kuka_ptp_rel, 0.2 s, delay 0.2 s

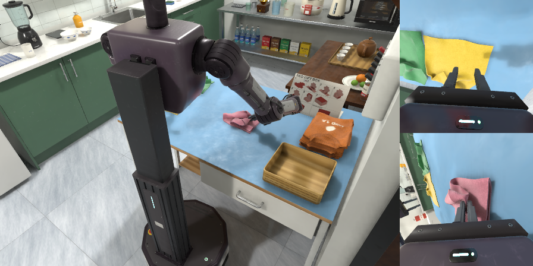R joints 23 28 -15 48 -74 -3 72, 504 -196 841, 17 75 -63, -8 -63 -77, 5. L joints 4 -4 18 101 -23 -96 -85, 480 290 932, 14 0 -99, -99 0 -14, 39. Torso joints 873. Base. Camera -665 -573 1739, 66 41 -63, 48 -87 -6

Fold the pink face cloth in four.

R: PTP_REL {A1 -0.85, A2 0.05, A3 0.52, A4 2.28, A5 -0.07, A6 -0.69, A7 1.43}
R: GRIP(35.9)
